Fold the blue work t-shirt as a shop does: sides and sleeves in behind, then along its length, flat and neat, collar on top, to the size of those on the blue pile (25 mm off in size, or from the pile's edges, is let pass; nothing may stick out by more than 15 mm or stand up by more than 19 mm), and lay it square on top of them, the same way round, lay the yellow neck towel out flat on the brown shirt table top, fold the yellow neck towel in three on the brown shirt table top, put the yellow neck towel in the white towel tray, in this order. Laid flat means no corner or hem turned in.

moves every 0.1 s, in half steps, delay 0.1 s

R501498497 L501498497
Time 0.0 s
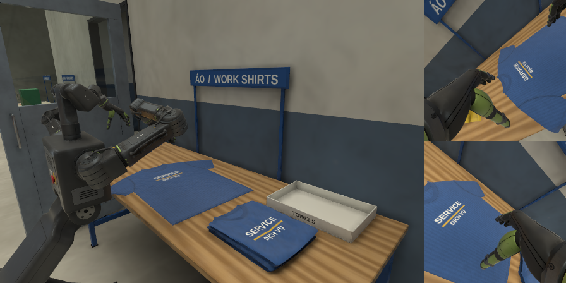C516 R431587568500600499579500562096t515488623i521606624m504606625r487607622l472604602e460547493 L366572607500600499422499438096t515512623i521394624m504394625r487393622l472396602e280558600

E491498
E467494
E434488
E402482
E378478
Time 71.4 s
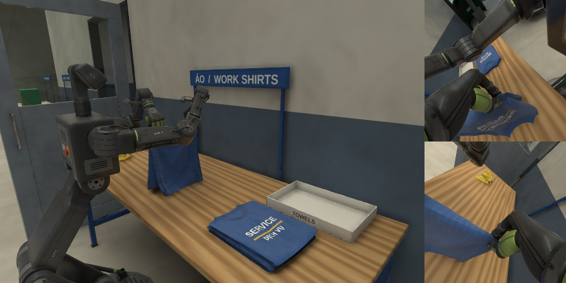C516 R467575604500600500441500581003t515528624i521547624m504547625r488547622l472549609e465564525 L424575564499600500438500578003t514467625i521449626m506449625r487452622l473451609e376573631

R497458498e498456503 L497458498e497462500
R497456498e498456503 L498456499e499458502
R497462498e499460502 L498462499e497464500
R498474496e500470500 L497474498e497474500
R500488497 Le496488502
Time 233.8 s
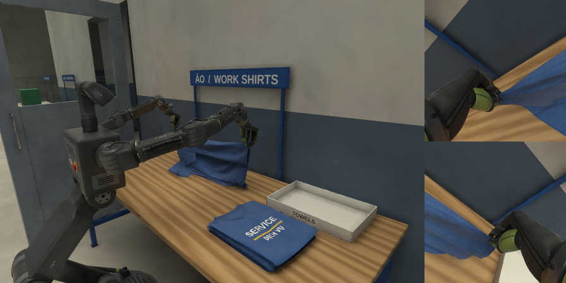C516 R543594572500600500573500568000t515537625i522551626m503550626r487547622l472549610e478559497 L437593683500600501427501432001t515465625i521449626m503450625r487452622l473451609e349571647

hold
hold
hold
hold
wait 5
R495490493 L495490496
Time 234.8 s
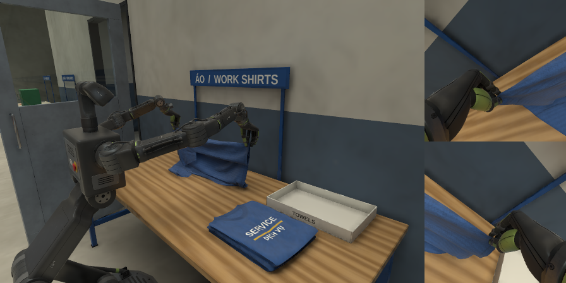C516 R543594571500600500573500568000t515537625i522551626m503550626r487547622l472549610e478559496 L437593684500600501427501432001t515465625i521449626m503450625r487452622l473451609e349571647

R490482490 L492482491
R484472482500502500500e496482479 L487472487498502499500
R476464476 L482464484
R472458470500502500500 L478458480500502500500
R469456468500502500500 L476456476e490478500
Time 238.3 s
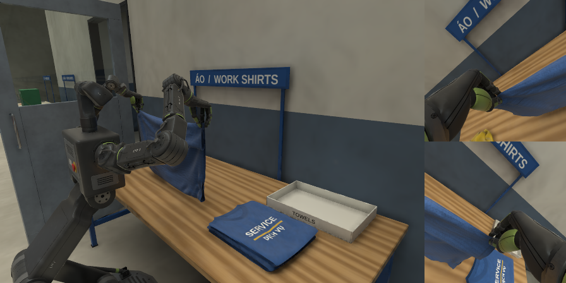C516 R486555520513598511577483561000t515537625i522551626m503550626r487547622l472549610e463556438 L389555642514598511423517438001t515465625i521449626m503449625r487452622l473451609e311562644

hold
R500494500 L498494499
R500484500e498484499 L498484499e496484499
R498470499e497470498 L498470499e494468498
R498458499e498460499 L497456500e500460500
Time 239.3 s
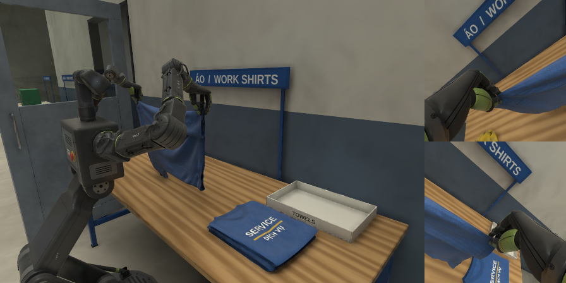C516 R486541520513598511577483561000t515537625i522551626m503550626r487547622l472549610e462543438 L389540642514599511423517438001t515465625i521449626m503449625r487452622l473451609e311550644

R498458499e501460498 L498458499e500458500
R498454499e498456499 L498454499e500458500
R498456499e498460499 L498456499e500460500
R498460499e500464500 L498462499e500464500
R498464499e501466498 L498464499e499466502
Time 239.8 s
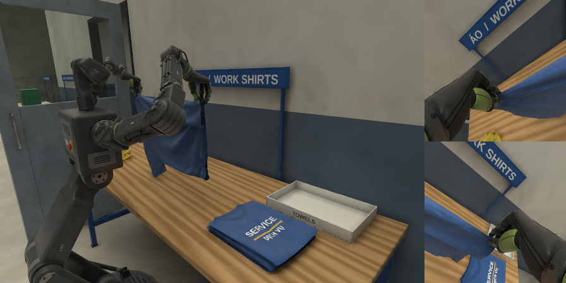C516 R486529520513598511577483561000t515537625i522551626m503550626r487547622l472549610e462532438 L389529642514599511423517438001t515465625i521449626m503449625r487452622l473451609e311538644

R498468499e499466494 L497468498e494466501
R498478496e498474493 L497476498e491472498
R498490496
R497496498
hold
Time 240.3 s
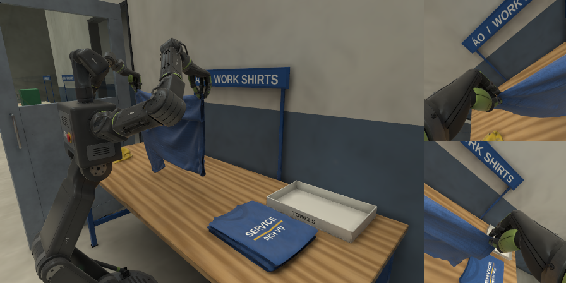C516 R486524520513599511577483561000t515537625i522551626m503550626r487547622l472549610e462524437 L389524642513599511423517438001t515465625i521449626m503449625r487452622l473451609e310531644

hold
hold
hold
hold
hold
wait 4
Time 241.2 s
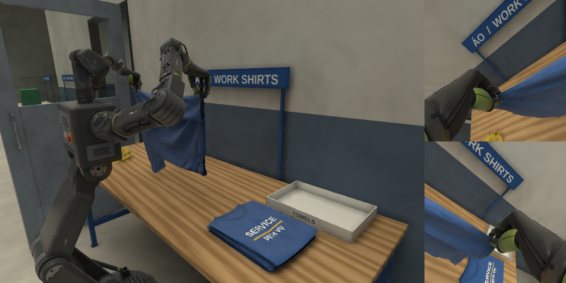C516 R486524520513599511577483561000t515537625i522551626m503550626r487547622l472549610e462524437 L389524642514599511423517438001t515465625i521449626m503449625r487452622l473451609e310531644

R500504497 L497504500
R500512497 L499512502
R501520498 L499522504
R504526501 L502528507503500500500
R514528508 L511530512502500501500
R522528517 L521528519499500502500
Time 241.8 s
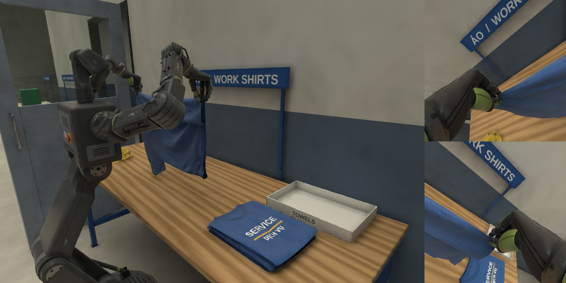C516 R487529521513598511577483561000t515537625i522551626m503550626r487547622l472549610e462527436 L390529643514598511423518439001t515465625i521449626m503449625r487452622l473451609e308534644

R530526524499500502500 L530526524
R533526526 L533526526499500502500
R531528525499500502500 L530526526
R529528521499500502500 L528528522499500502500
R525528520499500502500 L525528520499500502500
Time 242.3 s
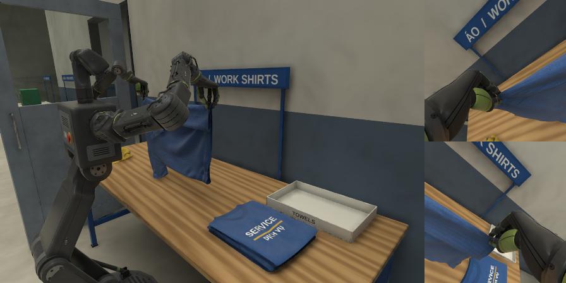C516 R495537527512599510577485562000t515537625i522551626m503550626r487547622l472549610e465528439 L398537649512599510423515438001t515465625i521449626m503449625r487452622l473451609e311536645

R524530519499500502500 L524530519499500502500
R525532520499500502500 L524530521499500502500
R525532520499500502500e507494513 L524530521499500502500
R525530520499500502500e509496515 L525532520499500502500
R525530520499500502500e511498519 L525532520499500502500
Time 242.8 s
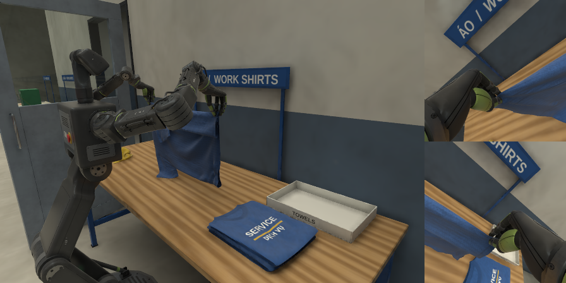C516 R503546533510599508577488562000t515537625i522551626m503550626r487547622l472549610e467528443 L405546655510599508422513438001t515465625i521449626m503449625r487452622l473451609e314539646

R526532518499500502500 L525532520499500502500
R526530518499500502500 L524532521499500502500
R525530520499500502500 L525530520499500502500
R525530520499500502500 L527530521499500502500
R527530521499500502500 L527528524499500502500
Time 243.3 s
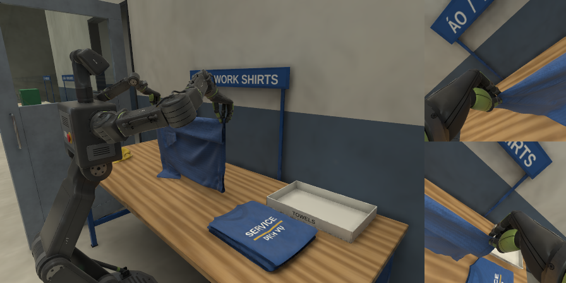C516 R510555539508600506578490562000t515537625i522551626m503550626r487547622l472549610e470528448 L413556661508600506422510438001t515465625i521449626m503449625r487452622l473451609e319541647

R528528522499500502500 L527528524498500503500
R530528524498500503500 L528526522
R530526524 L530528524499500502500e530502504
R530528524499500502500 L530528524498500503500e529498502
R528528522499502502500 L528526522e529504502
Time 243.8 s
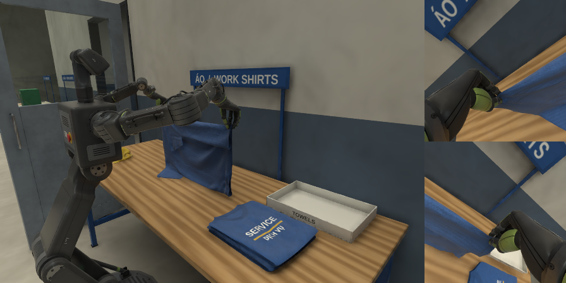C516 R518564545505600504578494563000t515537625i522551626m503550626r487547622l472549610e474529455 L421564668505600504422507438001t515465625i521449626m503449625r487452622l473451609e326543649

R525530520498502503500 L524528519499500502500
R522530517498500503500 L519532518500500503500
R519536515 L518536516499498504500
R516538512499500502500 L517538514498498503500
R513542510498500503500 L514542511
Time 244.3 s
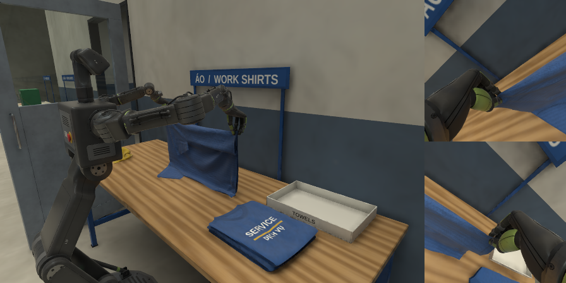C516 R525573551502600502578497562000t515537625i522551626m503550626r487547622l472549610e477530463 L428573673502600502422503438001t515465625i521449626m503449625r487452622l473451609e333545649

R511544509e509510525 L508544509499500502500
R506544505499500502500e505506517 L506544505
R502542501e506514512 L503542502499500502500
R500540500e503516505 L500540500
R501536498 L498536499
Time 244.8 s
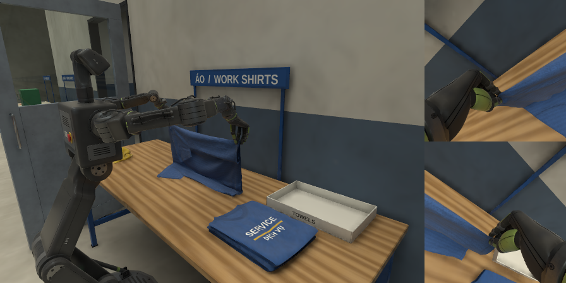C516 R528586553500600500578500562000t515537625i522551626m503550626r487547622l472549610e479534467 L431586676500600500422500438001t515465625i521449626m503449625r487452622l473451609e335550649

R498526499 L498526499
R498516499 L497516500
R497506498
hold
hold
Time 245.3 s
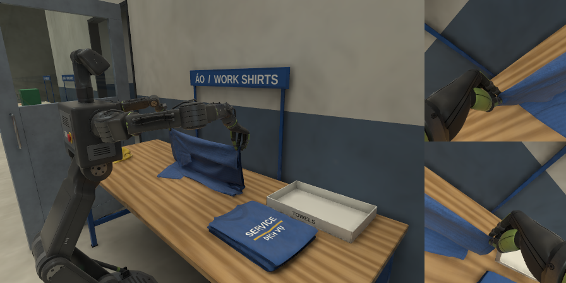C516 R528593553500600500578500562000t515537625i522551626m503550626r487547622l472549610e479536467 L431593676500600500422500438001t515465625i521449626m503449625r487452622l473451609e335552649

hold
L498498499
hold
R498498499
hold
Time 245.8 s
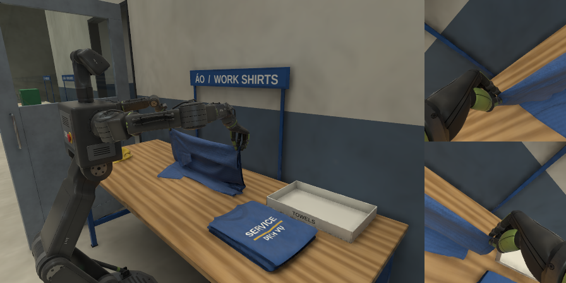C516 R528593553500600500578500562000t515537625i522551626m503550626r487547622l472549610e479536467 L431593676500600500422500438001t515465625i521449626m503449625r487452622l473451609e335552649

hold
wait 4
R497502498 L497504495501500498500
R495510496501500498500 L495510493
R492518494502500497500 L489518491502500497500
R487522490504500495500 L484522488504500495500
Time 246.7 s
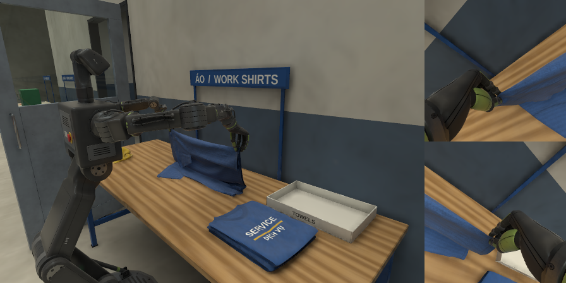C516 R528595553501600501578499562000t515537625i522551626m503550626r487547622l472549610e479537467 L431595675501600501422501438001t515465625i521449626m503449625r487452622l473451609e334553649

R479524481504500495500 L475526480504500495500
R473526476505498494500 L469526475505498494500
R470526476505498494500 L466526473505498494500
R469526478505500494500 L467526474504500495500e463500496
R472530478504500495500 L469528478504500495500e468502495
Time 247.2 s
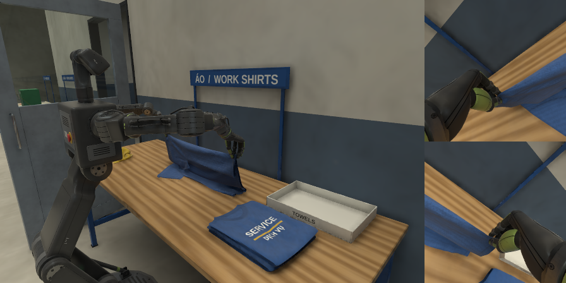C516 R522602548506600505577492563000t515537625i522551626m503550626r487547622l472549610e477541459 L424602669506600505423508437001t515465625i521449626m503449625r487452622l473451609e325556648

R475530480504500495500 L471530479504500495500
R475532480504500495500 L470534476504500495500
R473532479504498495500 L470532476504500495500
R475532477504498495500 L470530476504500495500
R475530477504500495500 L472530478502498497500
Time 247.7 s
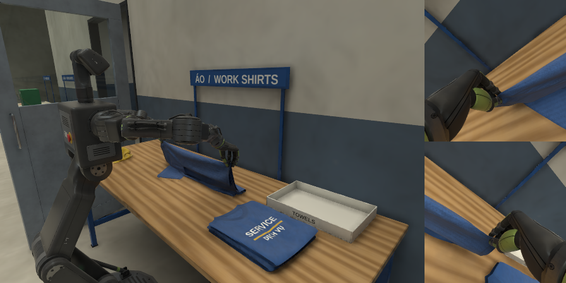C516 R515611543511599509576486563000t515537625i522551626m503550626r487547622l472549610e475545452 L416611664511599509423514438001t515465625i521449626m503449625r487452622l473451609e315558646

R473530479504500495500 L472532478504498495500
R473532479504500495500 L471532479504500495500
R473530479502500497500e493506487 L470530476504500495500
R473530479502500497500e491506485 L470530476504500495500
R473528479504498495500 L470530476504500495500
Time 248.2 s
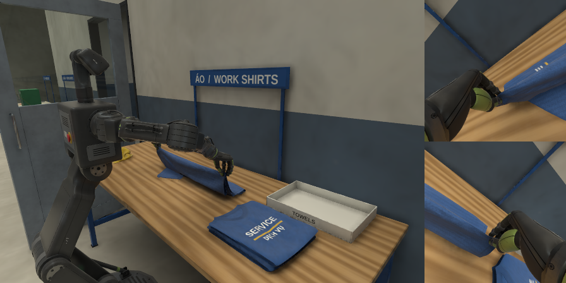C516 R509620538515598512576481563000t515537625i522551626m503550626r487547622l472549610e472549446 L409620658515598512424519437001t515465625i521449626m503449625r487452622l473451609e308560644

R471528475504500495500 L467528477
R470526476504500495500 L469526475502500497500
R470526476504500495500 L469526475505500497500
R470526476504500495500 L467526474504500495500
R471526475502500494500 L466528475504498495500
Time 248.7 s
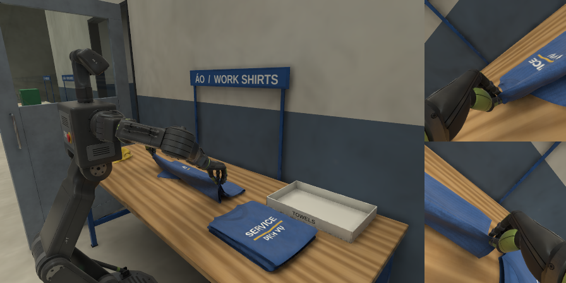C516 R501628532519597515574476562000t515537625i522551626m503550626r487547622l472549610e469553441 L401628651519597515425524438001t515465625i521449626m503449625r487452622l473451609e301560641

R470528476504498495500 L467528477504498495500
R472528478504498495500 L469528475504500495500
R472530478504500495500 L469530478504500495500i497524488
R472530478502500497500 L470530476504500495500
R472530478502500497500 L470530476502500497500
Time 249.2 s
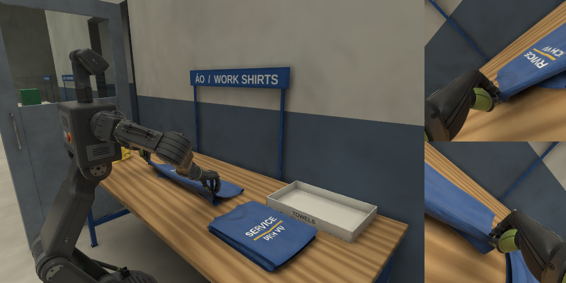C516 R494636526523595519573470562000t515537625i522551626m503550626r487547622l472549610e466556437 L393636645523595519427530438000t515465625i521449626m503449625r487452622l473451609e297561638

R473532479504500495500 L469532478502500497500
R473532479504500495500 L471532479504500495500
R475532480504500495500 L473532479504500495500
R478530483 L475530480
R481526485 L480528484
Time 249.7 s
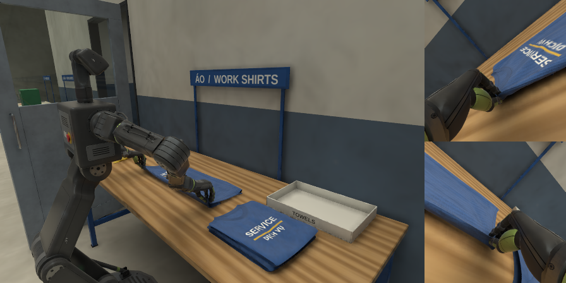C516 R487645521527594522571466561000t515537625i522551626m503550626r487547622l472549610e464560436 L385645639527594521428534439000t515465625i522449626m503449625r487452622l473451609e295564637

R487520487 L483520489
R492514491 L489512494
R494506495 L494506495
R497500498
L498498499
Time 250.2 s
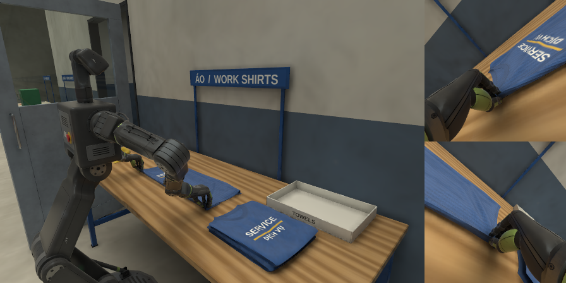C516 R484649518527594522571466561000t515537625i522551626m503550626r487547622l472549610e464562436 L382649637527594521428534439000t515465625i522449626m503449625r487452622l473451609e295566636

hold
hold
hold
L499498502
hold
hold
L500498500
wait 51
R495500496 L497498498
R492500494 L494498495
